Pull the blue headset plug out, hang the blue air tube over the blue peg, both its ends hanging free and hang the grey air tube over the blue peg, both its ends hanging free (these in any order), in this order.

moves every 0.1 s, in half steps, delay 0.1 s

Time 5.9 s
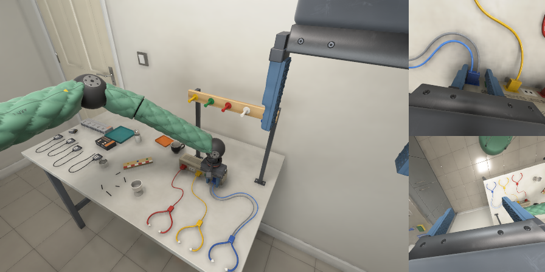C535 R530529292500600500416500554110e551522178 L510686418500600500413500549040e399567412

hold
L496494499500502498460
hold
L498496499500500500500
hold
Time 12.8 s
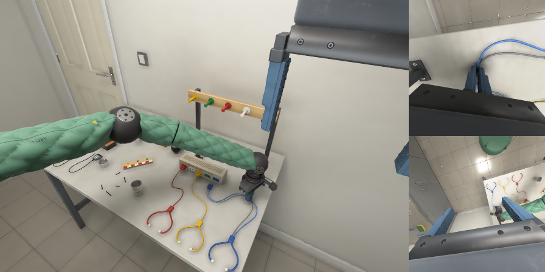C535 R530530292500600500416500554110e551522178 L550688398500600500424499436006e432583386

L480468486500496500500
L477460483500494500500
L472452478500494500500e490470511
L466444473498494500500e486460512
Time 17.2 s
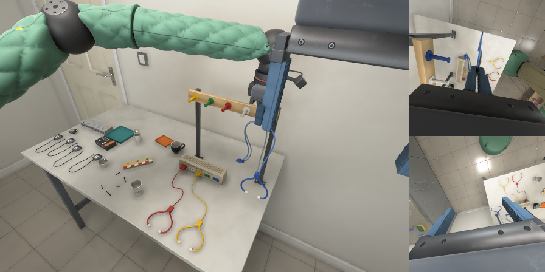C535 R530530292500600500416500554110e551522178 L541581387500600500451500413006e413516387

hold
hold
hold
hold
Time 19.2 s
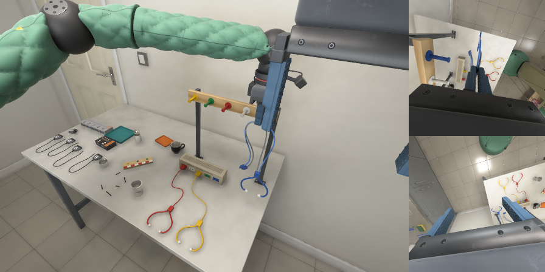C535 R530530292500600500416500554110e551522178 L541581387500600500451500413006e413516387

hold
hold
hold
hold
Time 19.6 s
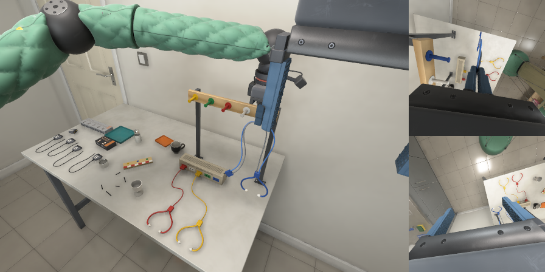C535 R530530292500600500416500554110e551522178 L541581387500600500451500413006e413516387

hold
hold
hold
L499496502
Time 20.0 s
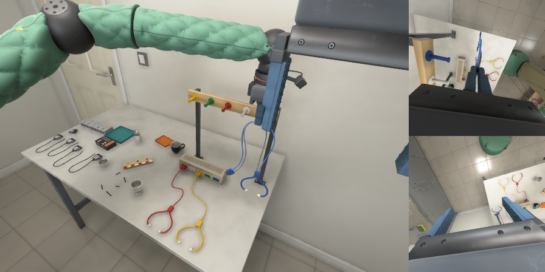C535 R530530292500600500416500554110e551522178 L541581387500600500451500413006e413516387

L499496504
L500498508
L504498516
L508498523
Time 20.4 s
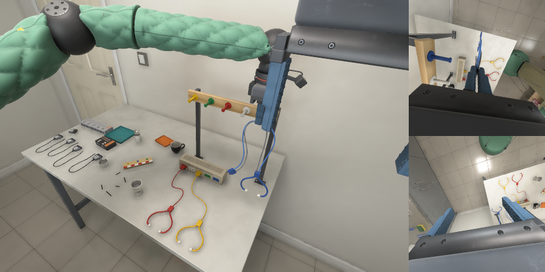C535 R530530292500600500416500554110e551522178 L542581389500600500451500413006e414517387

L511498526
L514500531e541532481
L515502535e544532478
L515504535
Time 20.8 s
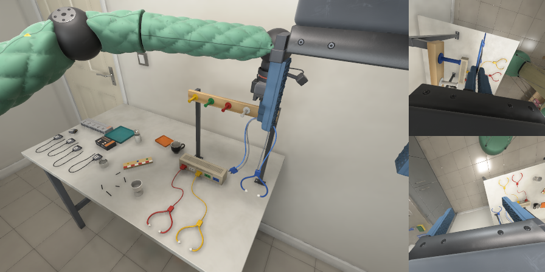C535 R530530292500600500416500554110e551522178 L545582395500600500451500413006e417520386

L515506535
L515506535
L515506533
L511506528
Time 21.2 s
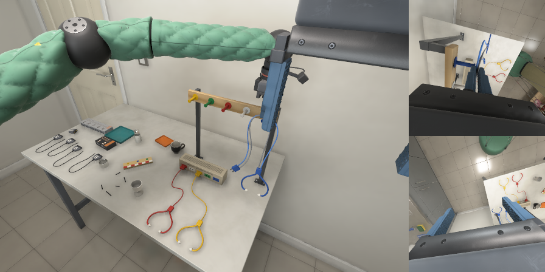C535 R530530292500600500416500554110e551522178 L549584403500600500451500413006e422525384

L505508521
L504506516
L502504510
L499504504
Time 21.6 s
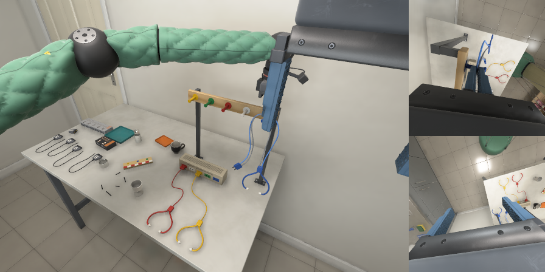C535 R530530292500600500416500554110e551522178 L552586408500600500451500413006e426530383

L496504501
hold
hold
hold
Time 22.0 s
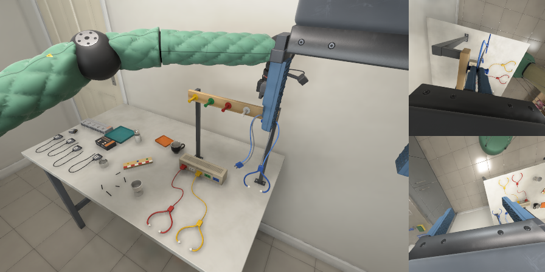C535 R530530292500600500416500554110e551522178 L552587409500600500451500413006e426531383

hold
hold
L493496498
hold
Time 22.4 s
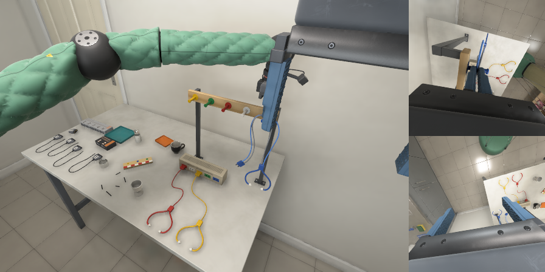C535 R530530292500600500416500554110e551522178 L552587409500600500451500413006e426531383

hold
hold
hold
hold
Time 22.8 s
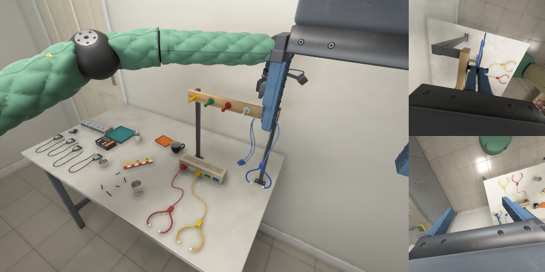C535 R530530292500600500416500554110e551522178 L552587409500600500451500413006e426531383

hold
hold
hold
L496496499500500500509
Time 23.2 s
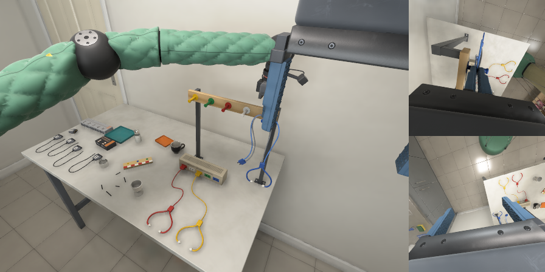C535 R530530292500600500416500554110e551522178 L552587409500600500451500413006e426531383

hold
hold
hold
hold
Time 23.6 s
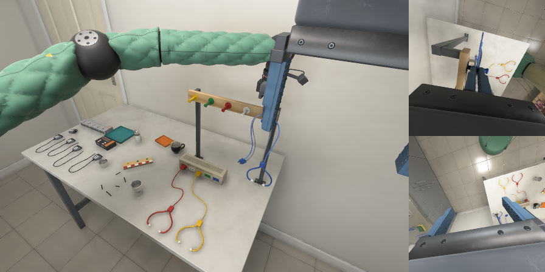C535 R530530292500600500416500554110e551522178 L552587409500600500451500413010e426531383

hold
L496494499
L496488499
L496478499
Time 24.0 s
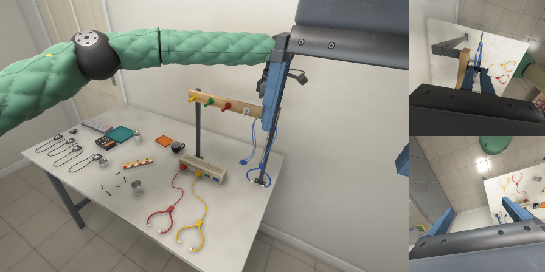C535 R530530292500600500416500554110e551522178 L552587409500600500451500413015e427530382

L494466500e530508472
L493464498
hold
L496494499
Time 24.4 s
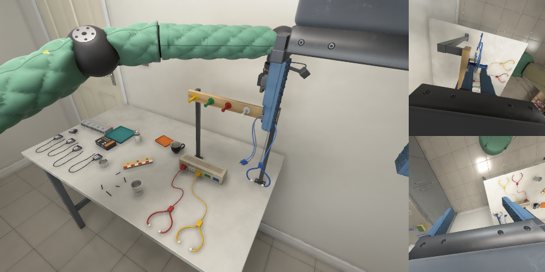C535 R530530292500600500416500554110e551522178 L552581409500600500451500413015e427528381

hold
hold
hold
hold
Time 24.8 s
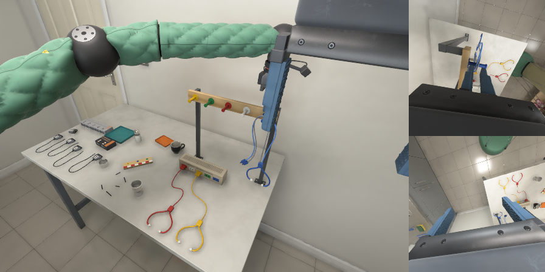C535 R530530293500600500416500554110e551522178 L552581409500600500451500413015e427528381

L486490485500498500540
L478484470500498500540
L468478455500500500540
L462474440500502500538e481476505
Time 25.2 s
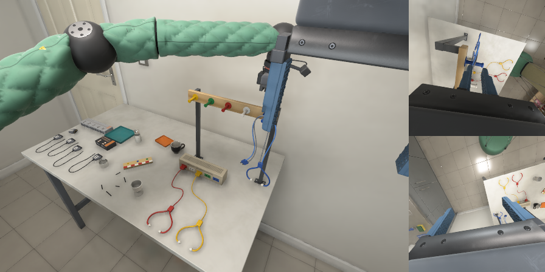C535 R530530292500600500416500554110e551522178 L550579405500600500451500413043e422523383

L458470432e478466502
L457468426e479468499
L458470430e483476498
L461474438e487482497
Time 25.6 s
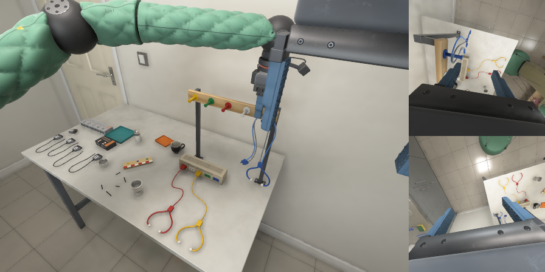C535 R529530292500600500416500554110e551522178 L541573390500600501451501413070e412512385

L471480452
L480486470
L488492486
hold
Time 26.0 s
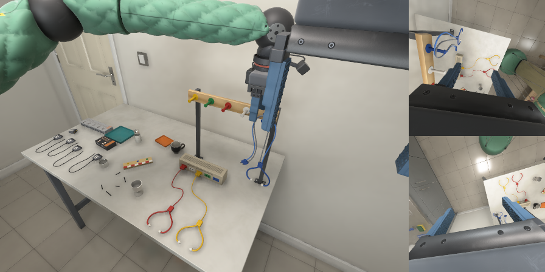C535 R530530292500600500416500554110e551522179 L536570381500600501451500413070e409508386

hold
hold
hold
hold
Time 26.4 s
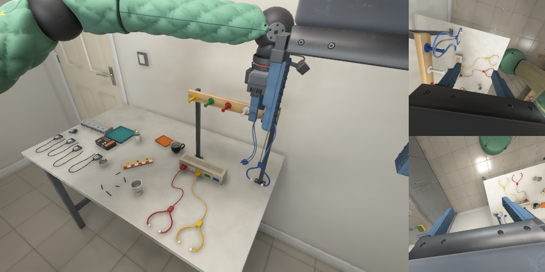C535 R530530293500600500416500554110e551522179 L536570381500600500451500413070e408508386

hold
hold
hold
hold
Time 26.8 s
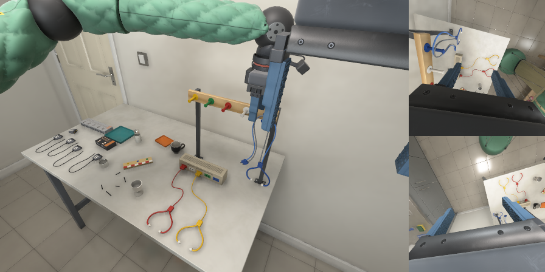C535 R530530292500600500416500554110e551522178 L536570381500600500451500413070e408508386

hold
hold
hold
hold
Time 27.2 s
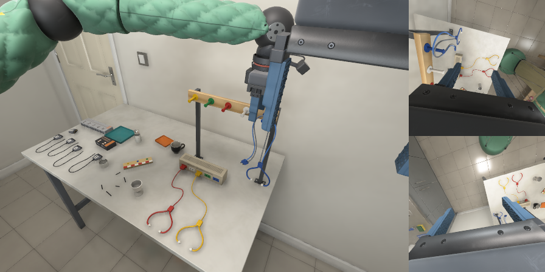C535 R530530292500600500416500554110e551522179 L536570381500600500451500413070e408508386

done
